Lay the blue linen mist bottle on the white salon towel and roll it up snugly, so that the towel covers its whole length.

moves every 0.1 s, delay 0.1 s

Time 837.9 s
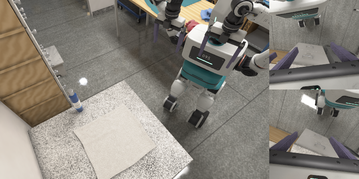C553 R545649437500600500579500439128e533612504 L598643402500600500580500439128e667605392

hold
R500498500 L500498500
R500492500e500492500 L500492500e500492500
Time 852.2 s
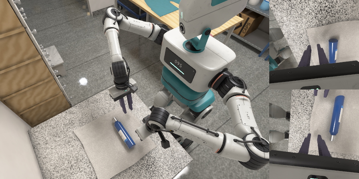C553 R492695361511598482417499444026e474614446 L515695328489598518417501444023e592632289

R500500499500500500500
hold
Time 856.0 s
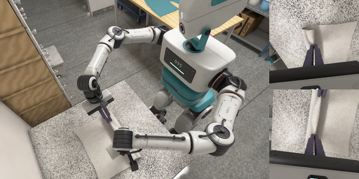C553 R469693345521597489418511444004e477626425 L491693312497597523417511445010e568633299

R496494497500500500540 L496495498499500500535
R497489498500500500522 L497489498
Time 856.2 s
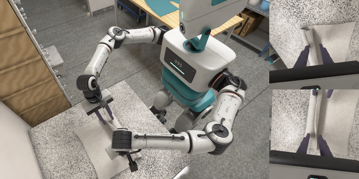C553 R468692345520597489418511444044e477626424 L490692311497597523417511445050e567633300

R499484499 L499484500
R501482502 L501483502500500501500
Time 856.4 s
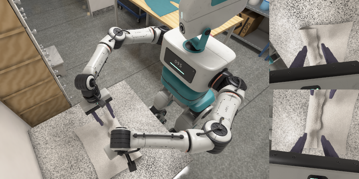C553 R468689344520597489418511444056e478626423 L489689311497597523417511445056e566632301

R503482507499500501503 L502486503498500503500
R502477522499500502500e493479529 L501491507493499508500
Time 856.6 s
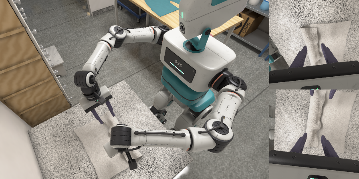C553 R468685345520597489418510444059e479624423 L490686311496597522417509445056e566630301

R501472536498500503503e490473545 L500495512487498514495
R500469547497500503500e491474556 L499500515483498519500
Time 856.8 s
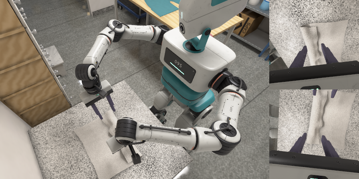C553 R468680351518598487418508444062e477620429 L490684313488598515418499443056e570629299

R499470553497500503500 L497504517481498522492e531488489
R499474547498500503500 L497505519479498523500
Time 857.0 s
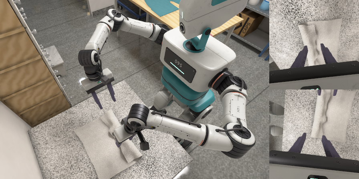C553 R468673362515598485417504444062e475614442 L489685316473596500420478444048e578626296

R499480536499500503500 L498503520478497524497
R499488522 L499504520477497524500
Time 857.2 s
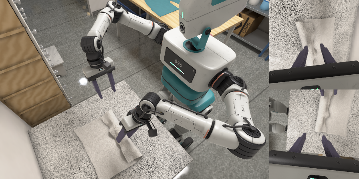C553 R468668371512598482417500444062e474610454 L489685321456589484428455448045e583623295

R500496509501500500503 L498503520476497524500
R500500502 L498500519480497521500
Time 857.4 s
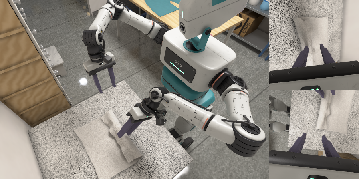C553 R468666375511598482417499444062e474609460 L489686324445579471436439454045e582621296

L499499515485498516500
L499499508491499510500
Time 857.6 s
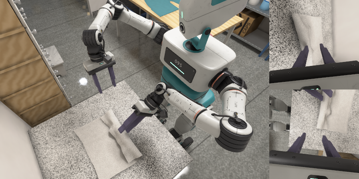C553 R468666375511598483417500444065e474609460 L488686329433560457450420466045e575621299

L499499503496499504500
L500499500
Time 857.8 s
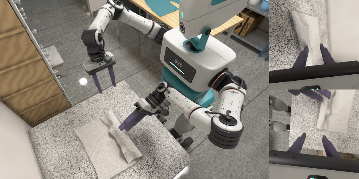C553 R468666375512598483417500444065e474609460 L488686331429553453456415471045e570622301

L500500500500500500500
hold
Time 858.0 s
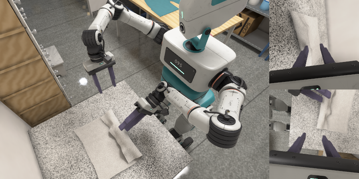C553 R468666375512598483417500444065e474609460 L488686331430553452456415471045e569622302

hold
L500501500
L500506500
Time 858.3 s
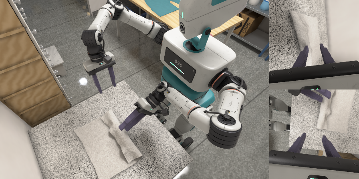C553 R468666375512598483417500444065e474609460 L488686331430553453456415471045e570622302

L500511500
L500514500e496505500
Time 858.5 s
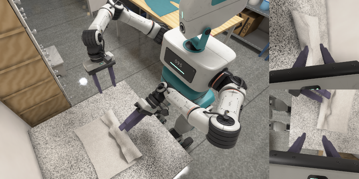C553 R468666375512598483417500444065e474609460 L488687331430553453456415471045e569623302

L500513499e497504500
L494503496e500501500
